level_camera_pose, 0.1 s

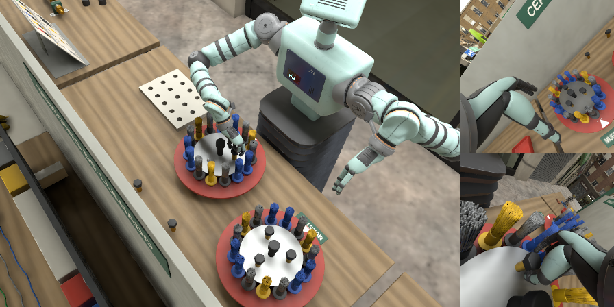R 71 1157 873, 0 100 0, 67 0 -74, 24, tips 9 14 104, 15 65 105, 6 36 57. L 350 832 542, 0 100 0, 78 0 63, 81, tips 13 10 103, 18 -89 104, 3 -90 105. Base. Camera 1291, 4 80 59, 100 -4 0
R518789468500600500567500426024t500500500i500500500m500500500 L587708385500600500578500563081t500500500i500500500m500500500 B500500500

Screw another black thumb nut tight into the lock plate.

Rt503500501i498499500m500500504
